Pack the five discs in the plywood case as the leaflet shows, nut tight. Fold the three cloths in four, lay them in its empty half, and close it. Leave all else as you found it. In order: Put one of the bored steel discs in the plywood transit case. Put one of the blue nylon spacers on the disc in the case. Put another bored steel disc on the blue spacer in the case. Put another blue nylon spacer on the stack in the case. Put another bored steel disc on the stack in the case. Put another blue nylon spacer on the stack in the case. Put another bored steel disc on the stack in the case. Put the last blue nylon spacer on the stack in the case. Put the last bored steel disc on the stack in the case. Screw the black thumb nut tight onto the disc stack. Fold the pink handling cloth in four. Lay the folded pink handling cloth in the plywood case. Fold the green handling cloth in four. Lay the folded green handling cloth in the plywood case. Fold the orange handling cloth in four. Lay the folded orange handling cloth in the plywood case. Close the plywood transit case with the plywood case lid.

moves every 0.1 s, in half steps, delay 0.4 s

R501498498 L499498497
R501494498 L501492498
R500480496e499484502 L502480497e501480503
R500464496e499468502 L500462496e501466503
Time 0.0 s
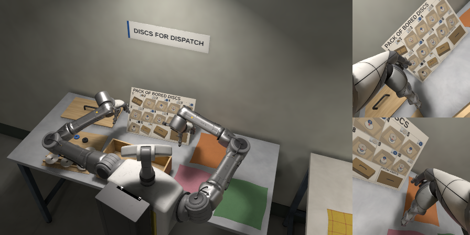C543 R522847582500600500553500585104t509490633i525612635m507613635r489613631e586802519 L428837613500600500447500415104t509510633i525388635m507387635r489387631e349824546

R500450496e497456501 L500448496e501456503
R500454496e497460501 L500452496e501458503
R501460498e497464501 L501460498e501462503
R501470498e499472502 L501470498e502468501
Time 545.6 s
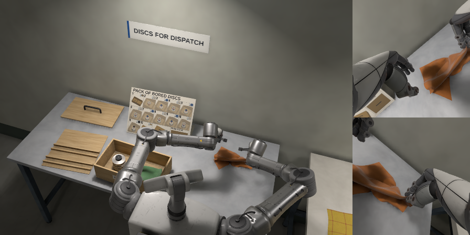C543 R619865561500600500526500597000t517542634i526553635m505553636r488551632e644784457 L570853576500600500458500409047t513481634i525418636m506418635r489418631e472799530

Rt504531486
Rt504531486
Rt504531486
Rt504531485
Rt504531485
Rt504531485
Rt504531486
Rt504531486
Rt504531486
Rt504531485
Rt504531485
Rt504531485
Rt504531486
Rt504531486
Rt504531486
Rt504531485
Rt504531485
Rt504531485
Rt504531485
Rt504531486
Rt504531486
Rt504531486
Rt504531485
Rt504531485
Rt504531485
Rt504531485
Rt504531486
Rt504531486
Rt504531485
Rt504531485
Rt504531485
Rt504531485
Rt504531486
Rt504531486
Rt504531485
Rt504531485
Rt504531485
Rt504531485
Rt504531486
Rt504531486
Rt504531485
Rt504531485
Rt504531485
Rt504531485
Rt504531486
Rt504531486
Rt504531485
Rt504531485
Rt504531485
Rt504531485
Rt504531486
Rt504531486
Rt504531485
Rt504531485
Rt504531485
Rt504531485
Rt504531485
Rt504531486
Rt504531486
Rt504531485
Rt504531485
Rt504531485
Rt504531485
Rt504531485
Rt504531486
Rt504531486
Rt504531485
Rt504531485
Rt504531485
Rt504531485
Rt504531485
Rt504531486
Rt504531486
Rt504531485
Rt504531485
Rt504531485
Rt504531485
Rt504531485
Rt504531486 Lt500498500i500503499m500501500r500501500
Rt504531486 L499502495504500498500t500497500m500501500r500503500
Rt504531485 L499506490508498498500t501488498i499508498m500503499
Rt504531485 L499512486512498495500t500498500i500501500m500502500e497514498
Rt504531485 L499516481516498493500t500494499i499503500m500502500
Rt504531485 L499520478517498491500t499504501i500498501m500501501
Rt504531485 L500524477517498491500
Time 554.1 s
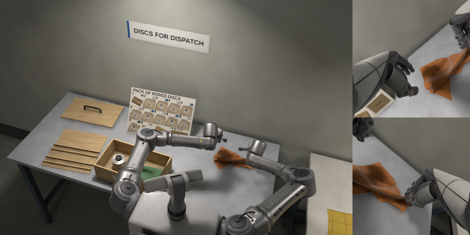C543 R619865561500600500526500597000t517542634i526553635m505553636r488551632e644784457 L570854575501600502458502409042t514478634i525421635m506419635r489420631e471800530

Rt504531486 L501524478518498492500
Rt504531486 L501524478518498492500i500499500
Rt504531485 L501524478518498492500
Rt504531485 L500524477518498492500
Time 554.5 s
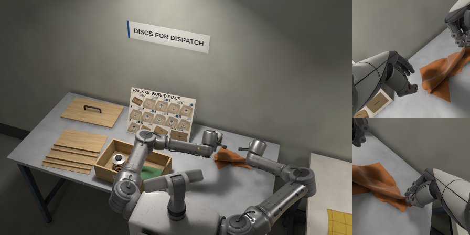C543 R619865561500600500526500597000t517542634i526553635m505553636r488551632e644784457 L571858572505599513460514409036t514475634i524423635m506421635r489421631e468805529

Rt504531485 L500524477518498492500
Rt504531485 L501524478517498491500e504534489
Rt504531485 L504530484516498493500e507532488
Rt504531486 L503534495513498494500e510532487
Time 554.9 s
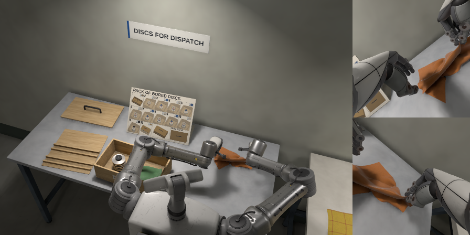C543 R619865561500600500526500597000t517542634i526553635m505553636r488551632e644784457 L571863569510596526463528412039t514477634i525421635m506421635r489421631e467813527

Rt504531486 L504540505
Rt504531485 L505540512
Rt504531485 L504534514
Rt504531485 L501522510
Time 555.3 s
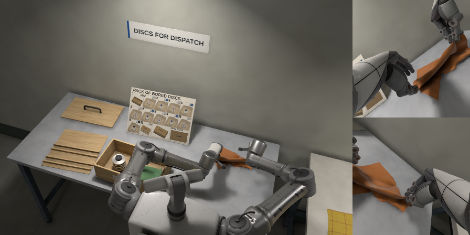C543 R619865561500600500526500597000t517542634i526553635m505553636r488551632e644784457 L573869565515591538466541415039t514477634i525421635m506421635r489421631e468820525

Rt504531485 L500510504
Rt504531485
Rt504531485 L497498498
Rt504531486
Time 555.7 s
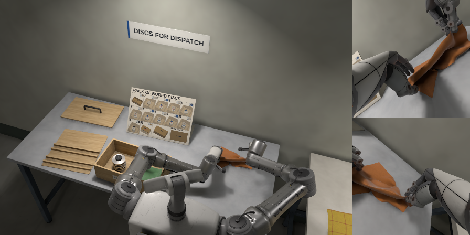C543 R619865561500600500526500597000t517542634i526553635m505553636r488551632e644784457 L574877568515591539466542416039t514477634i525421635m506421635r489421631e470825522

Rt504531486
Rt504531485
Rt504531485
Rt504531485
Rt504531485
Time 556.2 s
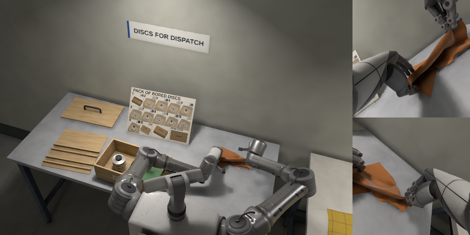C543 R619865561500600500526500597000t517542634i526553635m505553636r488551632e644784457 L574878568515591539467542416039t514477634i525421635m506422635r489421631e470825522

Rt504531485
Rt504531485
Rt504531486
Rt504531486
Rt504531485
Rt504531485
Rt504531485
Rt504531485
Rt504531485
Rt504531485
Rt504531486
Rt504531486
Rt504531485
Rt504531485
Rt504531485
Rt504531485
Rt504531485
Rt504531485
Rt504531485
Rt504531486
Rt504531486
Rt504531485
Rt504531485
Rt504531485
Rt504531485
Rt504531485
Rt504531485
Rt504531485
Rt504531485
Rt504531485 L498498499t500497500i500502500m500503500r500502500
Rt504531485 Lt501495500i500504500m500505500r500505500
Rt504531485 L501500498i500504500m500505500
Rt504531485 Lt501496500i500504500m500505500r500505500
Rt504531485 L501500498t501496500i500504500m500505500r500505500
Rt504531485 Li500504500m500505500r500505500
Rt504531485 L501500498t501496500i500504500m500505500r500505500
Rt504531485 Lt501496500i500504500m500505500r500505500
Rt504531485 Li500504500m500505500r500505500
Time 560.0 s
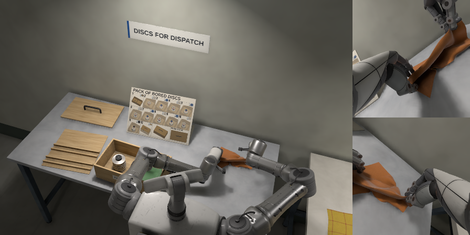C543 R619865561500600500526500597000t517542634i526553635m505553636r488551632e644784457 L574878568515591539467542416028t515471634i525427635m506428635r489427631e471825522

Rt504531485 L497498498t501496500i500504500m500506500r500505500
Rt504531485 Lt501496500i500504500m500506500r500505500
Rt504531485 Lt501496500i500505500m500506499r500505500
Rt504531485 Lt501496500i500505500m500506499r500505500
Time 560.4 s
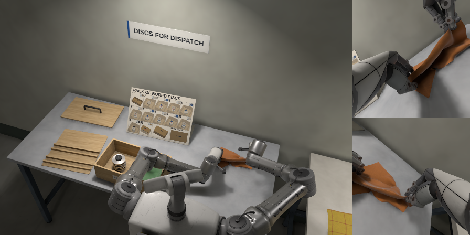C543 R619865561500600500526500597000t517542634i526553635m505553636r488551632e644784457 L575878568515591539467542416017t516467634i525432635m506434636r489433631e471825522

Rt504531485 Lt501496500i500505500m500506500r500505500
Rt504531485 Lt501496500i500505500m500505500r500505500
Rt504531485 Lt501495500i500505500m500505500r500505500
Rt504531485 Lt501494500i500506500r500505500
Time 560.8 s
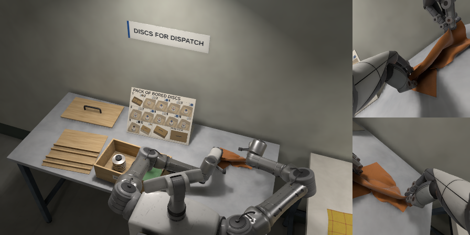C543 R619865561500600500526500597000t517542634i526553635m505553636r488551632e644784457 L575878568515591539467542416007t516463634i525437635m506441635r489440631e471825522

Rt504531485 Lt501493499i500506499m500504499
Rt504531485 Lt501493498m500504498
Rt504531485 Lt503479493i497512496m499509496
Rt504531485 Lt504467486i495518492m499512493
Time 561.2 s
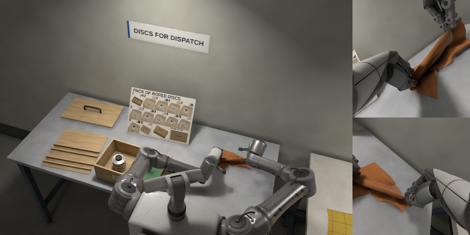C543 R619865561500600500526500597000t517542634i526553635m505553636r488551632e644784457 L575878568515591539467542416001t517461635i525442636m507445637r489446631e471825522

Rt504531485 Lt505461482i495521490m499514493
Rt504531485 Lt505461482
R499496497t504531485 Lt505461481
Rt504531485 Lt505463482i495521490
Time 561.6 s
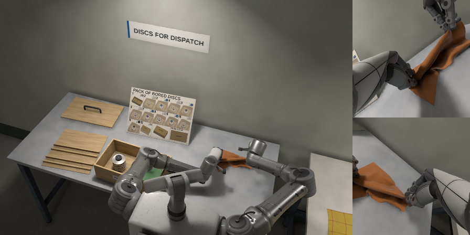C543 R619865561500600500526500597000t517542634i526553635m505553636r488551632e644784457 L575878568515591539467542416000t517460635i525444636m507446637r489449631e471825522

Rt504531485 Lt505464482
Rt504531485 Lt505464482m503510494
Rt504531485 Lt505464482
Rt504531486 Lt505464482
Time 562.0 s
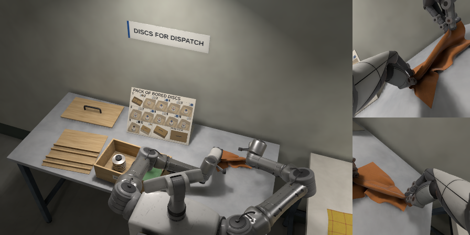C543 R619865561500600500526500597000t517542634i526553635m505553636r488551632e644784457 L575878568515591539467542416000t517457635i525443636m502448636r489450631e471825522

Rt504531486 Lt505464482
Rt504531485 Lt505464482
Rt504531485 Lt505464482
Rt504531485 Lt505464482
Rt504531485 Lt505464482
Rt504531485 Lt505464482
Rt504531486 Lt505464482
Rt504531486 Lt505464482
Rt504531485 Lt505464482
Rt504531485 Lt505464482
Rt504531485 Lt505464482
Rt504531485 Lt505464482
Rt504531486 Lt505464482
Rt504531486 Lt505464482
Rt504531485 Lt505464482
Rt504531485 Lt505464482
Rt504531485 Lt505464482
Rt504531486 Lt505464482
Rt504531486 Lt505464482
Rt504531485 Lt505464482
Rt504531485 Lt505464482
Rt504531485 Lt505464482
Rt504531486 Lt505464482
Rt504531486 Lt505464482
Rt504531485 Lt505464482
Rt504531485 L498496499t505464482
R498494496502500501500t504531485 L497490501t505464482
R498490496503500499500t504531486 L496484500497502501500t505464482
R497484494505498499500t504531486 L495474501495502501500t505464482e498476511
R497478494508498498500t504531485 L495464504494502503500t505464482
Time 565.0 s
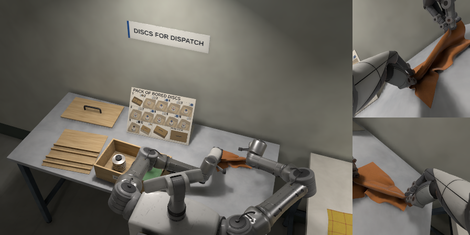C543 R619865561500600500526500597000t517542634i526553635m505553636r488551632e644784457 L575878568515591539467542416000t517457635i526443636m504448636r489449631e471825522

R497474494508500498500t504531485 L495458504494502503500t505464482
R497474494506500497500t504531485 L495460504491502504500t505464482
R496472495505500499500t504531485 L493458508491502504500t505464482
R496472495505500499500t504531486 L492458507491502504500t505464482
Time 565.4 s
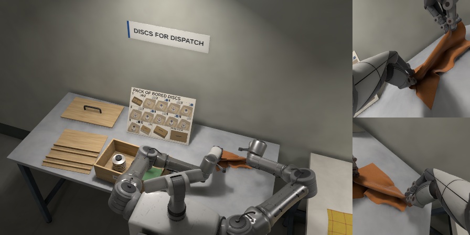C543 R619863560500600503525497597000t517542634i526553635m505553636r488551632e645784455 L575874569515592537465540415000t517457635i526443636m504448636r489449631e470821524

R496472495505500499500t504531486 L493458508494500503500t505465482e500464512
R497470494505500499500t504531485 L492460509494500503500t505465482
R497470494505500499500t504531485 L490458510492500502500t505465482
R498472496505500499500t504531485e502486497 L491460508491500504500t505465482
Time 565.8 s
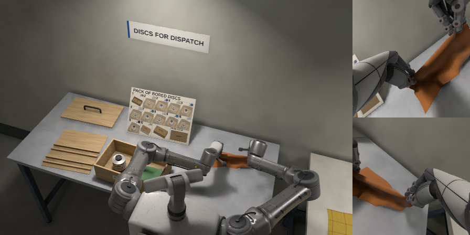C543 R619857560502600508525492596000t517542634i526553635m505553636r488551632e647782452 L574866570513594531463534413000t517457635i526443636m504448636r489449631e469815526

R498472496t504531485 L491458508494500503500t505465482
R499472495503500499500t504531486 L491458508494498503500t505465483
R500472496t504531486m501490495 L491460508494498503500t504465483
R502470497504500498500t504531486 L492458507495500504500t504465483
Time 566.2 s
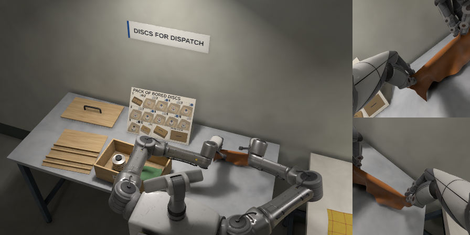C543 R618852559503599512525488596000t517542634i526553635m505553636r488551632e648780450 L573858572511596525462528412000t517457635i526443636m504448636r489449631e468807529

R500472496t504531485 L492458507496500502500t504465482e499468506
R501474494t504531485m499489494 L492456507496500502500t504465482e503466506
R503474495501500498500t504531485 L492460507495500501500t504465483e504472505
R503474495t504531485 L493462505495500501500t504465483e501476503
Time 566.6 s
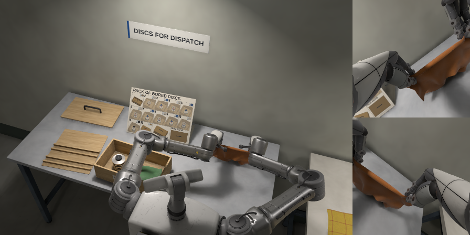C543 R618846559503599514525485596000t517542634i527553636m506553636r488551632e649777449 L572850573509597521462523410000t517457635i526443636m504448636r489449631e468802530

R503480495501500498500t504531485 L491470504t504465483
R502486497501500498500t504531485 L491478504499498502500t504465482
Rt504531485 Lt504465482
Rt504531485 L494496503t504465482
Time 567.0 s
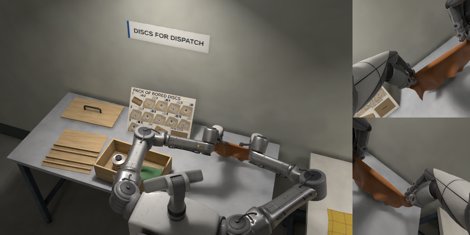C543 R618840559503599516525484595000t517542634i527554636m502552635r488550631e649774448 L572842574508598517461519410000t517456635i526443636m504448636r489449631e468795531

R505500496t504531485 Lt504465483
R505500496t504531485 Lt504465483
Rt504531485 Lt504465483
Rt504531485 Lt504465482
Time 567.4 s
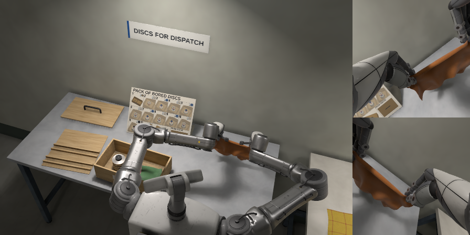C543 R617838559504598517525483595000t517542634i527554636m502552635r488550631e650774447 L572838574507598516461517409000t517456635i526443637m504448636r489449631e468793531

Rt504531485 Lt504465482
Rt504531485 Lt504465482
Rt504531485 Lt504465482
Rt504531485 Lt504465483
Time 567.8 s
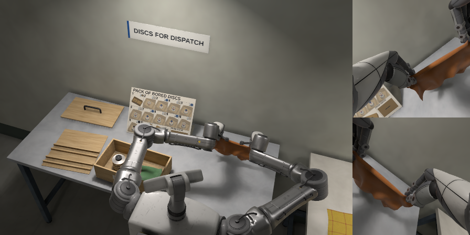C543 R617838559504598517525483595000t517542634i527554636m502552635r488550631e650774447 L572838574507598516461517409000t517456635i526443637m504448636r489449631e469793531

Rt504531485 Lt504465483
Rt504531485 Lt504465482
Rt504531485 Lt504465482
Rt504531485 Lt504465482
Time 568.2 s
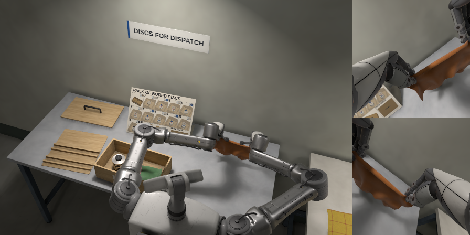C543 R617838559504598517525483595000t517542634i527554636m502552635r488550631e650774447 L572838574507598516461517409000t517456635i526443637m504448636r489449631e469793531

R503504495501500498500t504531485 L493500500501500498500t504465482
R503506495504500498500t504531485 L491504499504500498500t504465482
R502510492506502497500t504531485 L490508497506500497500t504465483
R502514489507502495500t504531485 L491512495508498498500t504465483
R502516489507500495500t504531485 L491514495509498496500t504465482
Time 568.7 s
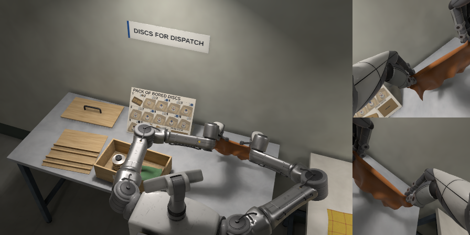C543 R617838558504598517525482595000t517542634i527554636m502552635r488550631e650774447 L572838574507598516461518409000t517456635i526443637m504448636r489449631e468793531

R502518489509500496500t504531485 L491516495509500496500t504465482
R500518488509500496500t504531485 L490516494509500496500t504465482
R500516488509500496500t504531485 L490514494509498496500t504465483
R502514489507502495500t504531485 L491510495507498495500t504465483
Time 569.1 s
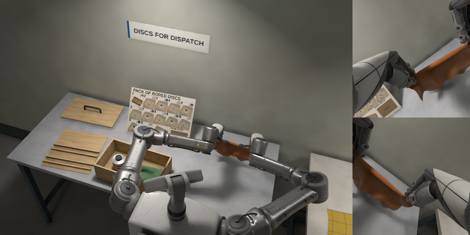C543 R617840558506597523525477594000t517542634i527554636m502552635r488550631e651778445 L572841573509597521462523410000t517456635i526443637m504448636r489449631e467796531

R502510492505502496500t504531485 L493508496t504465482
Rt504531485 L494504499503500499500t504465482
Rt504531485 Lt504465482
Rt504531485 Lt504465483
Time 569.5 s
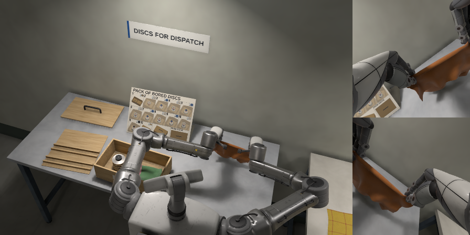C543 R617843556508595529525470592000t517542634i527554636m502552635r488550631e652783443 L571843572512596527463530412000t517456635i526443637m504447636r489449631e466800531

Rt504531485 Lt504465483
Rt504531485 Lt504465482
Rt504531485 Lt504465482
Rt504531485 Lt504465482
Rt504531485 Lt504465483
Rt504531485 Lt504465483
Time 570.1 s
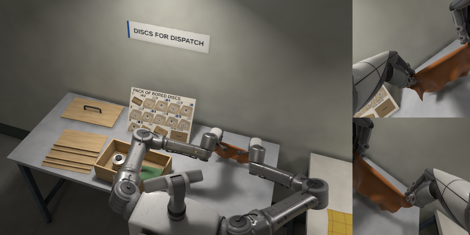C543 R617844556508595530525469592000t517542634i527554636m502552635r488550631e652784443 L571844571512595528463531412000t517456635i526443637m504447636r489449631e466801530

Rt504531485 Lt504465482
Rt504531485 Lt504465482
Rt504531485 Lt504465482
Rt504531485 Lt504465483
Rt504531485 Lt504465483
Rt504531485 Lt504465482
Rt504531485 Lt504465482
Rt504531485 Lt504465482
Rt504531485 Lt504465483
Rt504531485 Lt504465483
Rt504531485 Lt504465483
Rt504531485 Lt504465482
Rt504531485 Lt504465482
Rt504531485 Lt504465482
Rt504531485 Lt504465482
Rt504531485 Lt504465483
Rt504531485 Lt504465483
Rt504531485 Lt504465482
Rt504531485 Lt504465482
Rt504531485 Lt504465482
Rt504531485 Lt504465482
Rt504531485 Lt504465483
Rt504531485 Lt504465483
Rt504531485 Lt504465482
Rt504531485 Lt504465482
Rt504531485 Lt504465482
R501506494503498499500t504531485 L492504498503500499500t504465482
R500512488505498499500t504531485 L490510494504500498500t504465483
R497522482508498498500t504531485e504522493 L489518487509500496500t504465483
R493528475511498497500t504531485e506532485 L489526480513502494500t504465482e487528495
R492536470512496495500t504531485 L485534473513502494500t504465482e485534494
R490538465512498495500t504531485m503491495 L483536469513502494500t504465482e486538492
R490540462512500495500t504531485 L482538467513500494500t504465483
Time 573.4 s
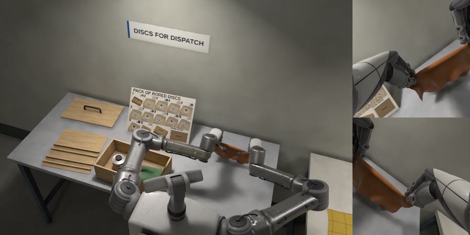C543 R616845555508594533524466591000t517542634i527554636m502552635r488550631e653786441 L571845571513595530463533413000t517456635i526443637m504447636r489449631e465803530

R490538462514500496500t504531485 L481536464513500494500t504465483
R488538461511500497500t504531486m501490495 L481536464509500496500t504465483
R488536461t504531486 L482536462506500497500t504465482
R488534461504500498500t504531486 L481534464t504465482e493530489
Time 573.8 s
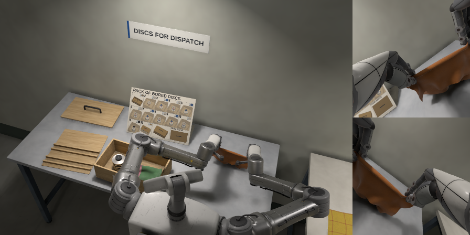C543 R614852549510591541522458588000t517542634i527554636m504552635r488551631e655795436 L569852565517591539463542417000t517456635i526443637m504447636r489449631e461811528

R488534461t504531485 L482534462504500498500t504465482e492526491
R488534461503500499500t504531485 L482532462t504465483e494528490
R488534461t504531485e500522484 L481534461503500499500t504465483e493530489
R488532461501500498500t504531485e499518486 L481532461t504465482e493528489
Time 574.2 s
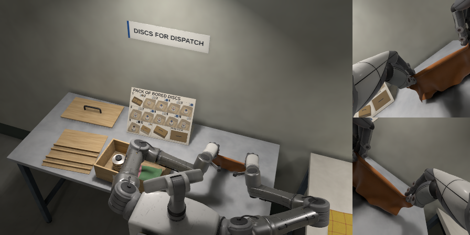C543 R612860542511588547521452585000t517542634i527554636m507552636r488551631e656803431 L567860557520588544465548420000t517456635i526443637m504447636r489449631e459818526

R486532460t504531485 L481532461t504465482e495528488
R487532458t504531485 L482530462t504465482e495526488
R489530459t504531485 L482530462t504465483e495524488
R487530458t504531485 L481526461t504465483
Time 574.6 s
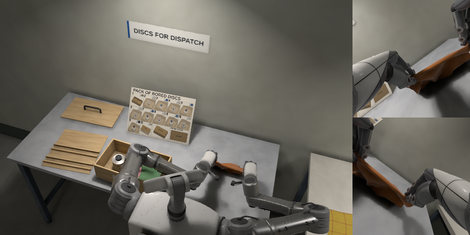C543 R609866534512587549521450584000t517542634i527554636m507552636r488551631e656808427 L564866550520586546465550421000t517456635i526443637m504447636r489449631e458824524

R486528460t504531485 L481526461t504465482
R489522466t504531485 L484520468t504465482
R494516474t504531485 L487514474t504465482
R497508482t504531485 L490508485t504465483
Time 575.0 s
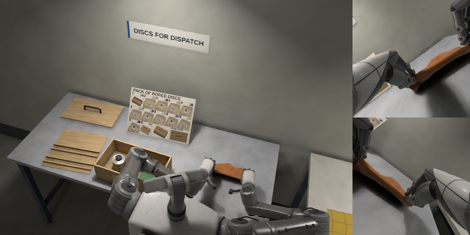C543 R606873526512586549520450584000t517542634i527554636m507552636r488551631e656812423 L561873542520586546465550421000t517456635i526443637m504447636r489449631e457829521

Rt504531485 Lt504465483
Rt504531485 L491508495t504465482
Rt504531485 Lt504465482
Rt504531485 Lt504465482
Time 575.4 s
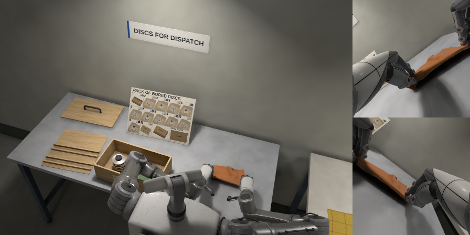C543 R605877520512586549521450584000t517542634i527554636m507552636r488551631e656815420 L559876536521586546465551421000t517456635i526443637m504447636r489449631e457832520

R500500500498500499500t504531485 L491508495497498501500t504465483
R500500500496500500500t504531485 L490508497494498503500t504465483
R500500500490500501500t504531485 L493510496490500506500t504465482e500494504
R502498501487500502500t504531485 L494504499487500506500t504465482e500486507
R500494500485500503500t504531485 L494494503487500506500t504465482
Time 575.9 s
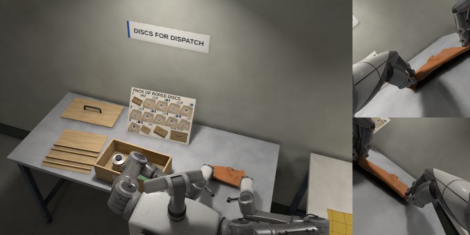C543 R604877519512586549521450584000t517542634i527554636m507552636r488551631e656815420 L559876536521586547465551421000t517456635i526443637m504447636r489449631e457833519

R500494500482500503500t504531485 L495494501484500507500t504465483
R500498500482500503500t504531485 L495498501484500507500t504465483
R502498501482502503500t504531485 L496498502484500507500t504465482
R502500501482502503500t504531485e500472523 L496498502484500507500t504465482
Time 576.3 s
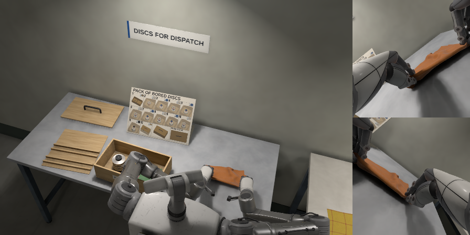C543 R604877520510590543521456587000t517542634i527554636m507552636r488551631e656812422 L559877535518590540464544418000t517456635i526443637m504447636r489449631e457831520

R500498500483500502500t504531485 L496498502484500507500t504465482
R500498500483500502500t504531485 L495498501484500507500t504465482
R500498500482500503500t504531485 L496496500484500507500t504465482e502482508
R500498500486500504500t504531485 L496498500487500506500t504465483
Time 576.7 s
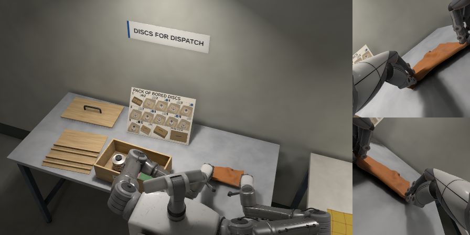C543 R604877520508595531523468592000t517542634i527554636m507552636r488551631e657807425 L559877535513595529462532413000t517456635i526443637m504447636r489449631e457829521

R500498500490500501500t504531485 L497498501491500504500t504465483
Rt504531485 L497498501495498501500t504465482
Rt504531485 Lt504465482
Rt504531485 Lt504465482
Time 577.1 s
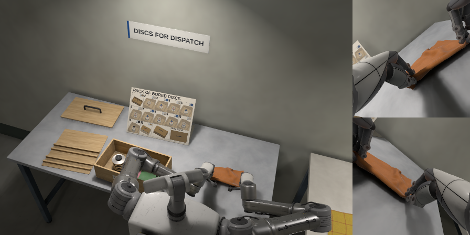C543 R604877520505598520523479595000t517543634i527554636m507552636r488551631e657802429 L559877535508598519460520410000t517456635i526443637m504447636r489449631e458826523

Rt504531485 Lt504465483
Rt504531485 Lt504465483
Rt503526488i495485493m498493495r500503500 Lt503471486i495518492m502509495r500497500
Rt500508496i498501499m499507499r500508500 Lt500491495i498502498m502496499r500490501
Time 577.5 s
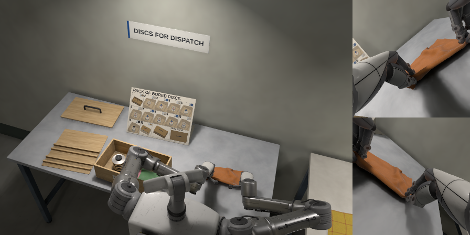C543 R604877520505598517523482596000t517543634i527554636m507552636r488551631e657801430 L559877535507599515461517410000t517456635i526443637m504447636r489449631e458826523

Rt498488500i498517501m500517500r500518501 Lt497513499i500486499m502481499r500480501
Rt497481501i497521501m500520500r500520500 Lt497520500m501478500r500476501
Rt496478501i499519500m500517500r500513500 Lt496522501i501482499m501482499r500485499
Rt498490500i498510499r500509499 Lt498511501i501490500m500492500
Ri499504499m500503500 Lt500502500i500496500r500499499
Rt500501500i499500500
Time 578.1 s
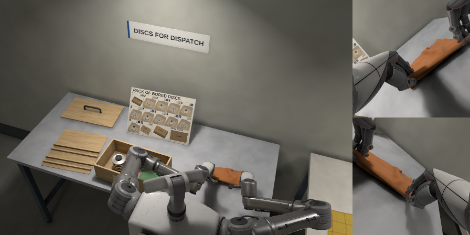C543 R604877520505598517524482596017t516534634i526567636m507568636r488568632e657801429 L558877535507599515461517410018t516466634i524432636m506431635r489429632e458826523

hold
hold
R498498499
hold
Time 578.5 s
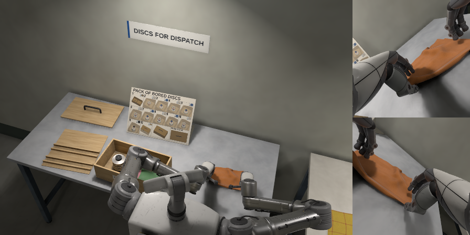C543 R604877520505598517523482596037t514524634i525577635m506577635r488577631e657801429 L558877535507599515461517410036t514476634i525423635m506423635r489423631e458826523

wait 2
R498494499497500501500 L497494501499502502500
R498490499494500503500 L498486503496504502500
R502478501491498504500 L499472509493504505500
R502460504487494502500 L499458513490506506500
R506448506486488501500 L501450519487512506500e495448520
R508446507487484502500 L502448524488516505500e493442521
R508450509487484502500 L503450527490518506500
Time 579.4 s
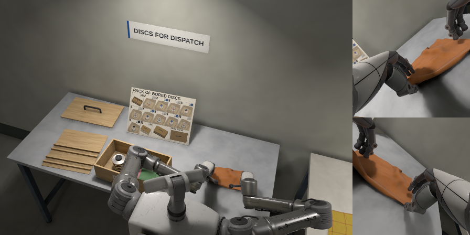C543 R604876520503599514524486596036t514525634i524576636m506577635r488577631e657798430 L558876535506599513459514410036t514475634i525424635m506423635r489423631e458823524

R508452509487482502500 L503452527490518506500
R508454509492480502500e494444506 L505454528493518505500
R507456508497480501500 L507456527497520501500
R504460509500480500500 L507460527498520499500
